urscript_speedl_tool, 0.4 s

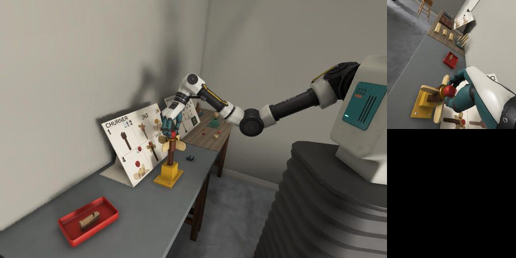R -59 329 717, 0 100 0, -60 0 -80, 24, tips 14 27 124, 24 66 125, 6 65 125, -10 40 59, -21 40 53. Base. Camera 563, 4 38 92, 99 -11 0

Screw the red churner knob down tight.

speedl(in_tool([-0.001, 0.000, -0.001, -0.01, 0.00, 2.02]), a=5)
rq_move(230)
set_thumb([0.003, 0.001, 0.001])
set_index([0.000, 0.000, 0.000])
set_middle([0.000, 0.000, 0.000])
set_ring([-0.002, 0.004, -0.005])
set_little([-0.001, 0.002, -0.003])
set_base([0.000, 0.000, 0.000])
